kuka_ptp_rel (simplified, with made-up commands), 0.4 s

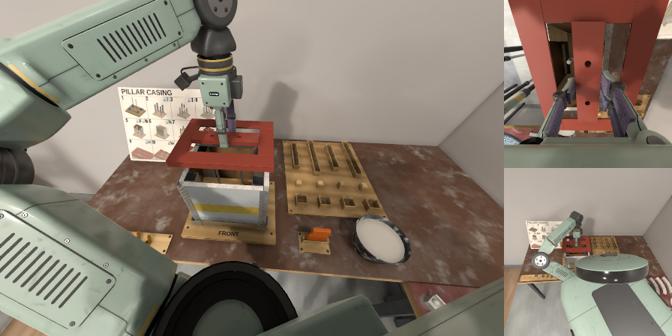R joints -56 119 61 109 52 105 -134, 591 -66 273, 0 0 -100, 93 -37 0, 39. Torso joints 612. Base. Head -17 47. Camera 232 -24 529, 65 -20 -73, -30 -95 0

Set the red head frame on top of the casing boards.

PTP_REL {A1 0.34, A2 0.27, A3 0.07, A4 0.07, A5 -0.21, A6 -0.23, A7 -0.41}
GRIP(26.0)
